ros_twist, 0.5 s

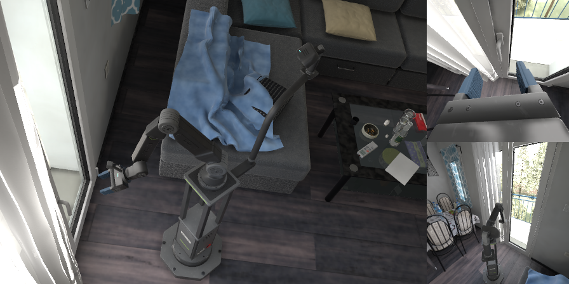R 266 396 891, 42 77 -48, 89 -45 5, 66. Camera -555 790 2531, 35 -46 -81, -64 -75 15

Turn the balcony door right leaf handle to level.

twist: {linear: {x: 0.048, y: 0.142, z: -0.076}, angular: {x: 0.07, y: 0.07, z: 0.16}}
gripper: {position: 0.066}
